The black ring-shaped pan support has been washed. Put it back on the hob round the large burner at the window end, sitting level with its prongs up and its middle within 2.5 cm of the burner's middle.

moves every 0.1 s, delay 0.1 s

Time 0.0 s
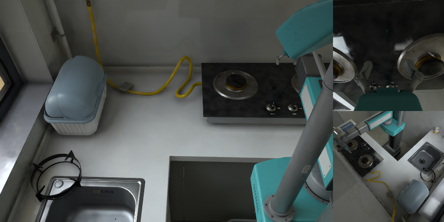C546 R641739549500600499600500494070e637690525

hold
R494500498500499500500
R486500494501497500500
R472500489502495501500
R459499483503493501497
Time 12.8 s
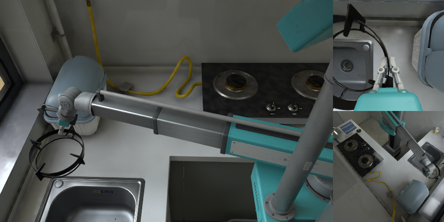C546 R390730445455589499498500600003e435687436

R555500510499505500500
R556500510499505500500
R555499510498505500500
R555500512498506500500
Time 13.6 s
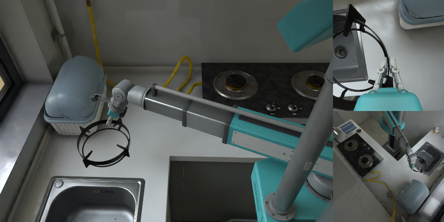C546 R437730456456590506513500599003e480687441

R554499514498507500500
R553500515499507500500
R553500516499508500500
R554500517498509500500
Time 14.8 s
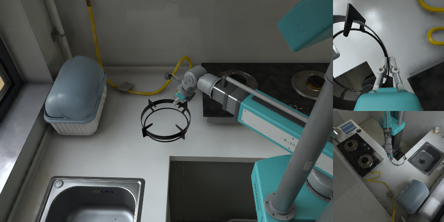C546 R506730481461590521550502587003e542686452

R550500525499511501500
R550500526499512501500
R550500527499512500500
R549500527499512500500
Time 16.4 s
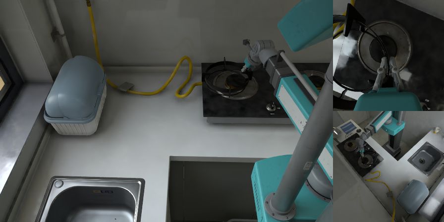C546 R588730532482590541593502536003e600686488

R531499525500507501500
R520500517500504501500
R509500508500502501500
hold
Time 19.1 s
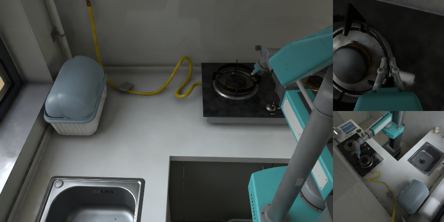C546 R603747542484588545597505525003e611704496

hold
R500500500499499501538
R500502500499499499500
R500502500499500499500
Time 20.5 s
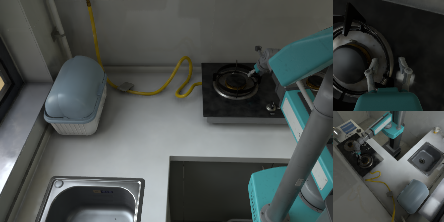C546 R603747542484588544597505525044e611704496

R500479500e500481499
R500473500e501478498
R500470500e501477496
R500471500e501478497
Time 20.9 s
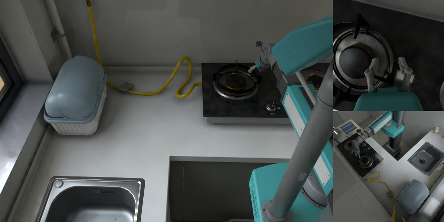C546 R603740542484588545597505525044e611697496

R500472500e500478499
R500473500e500478500
R500473500e500478500
R500477500e500478501
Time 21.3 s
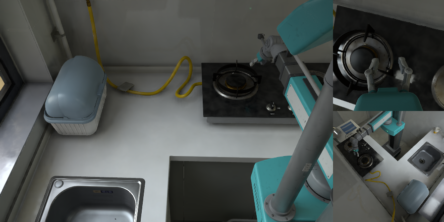C546 R603729542484588545597505525044e611687495

R500484500e499483502
hold
hold
hold
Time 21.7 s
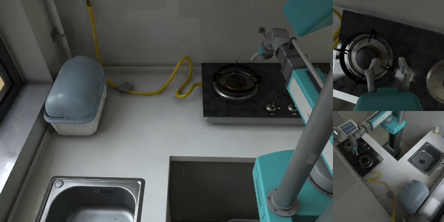C546 R603723542484588544597505525044e611680496

hold
hold
hold
hold
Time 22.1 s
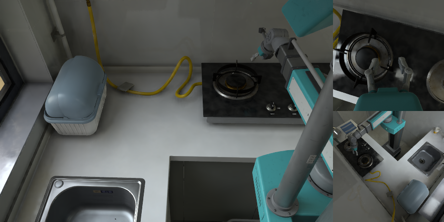C546 R603723542484588544597505525044e611680496

hold
hold
hold
hold
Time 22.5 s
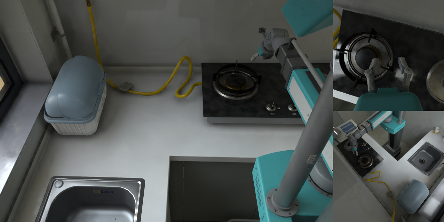C546 R603723542484588544597505525044e611680496

done
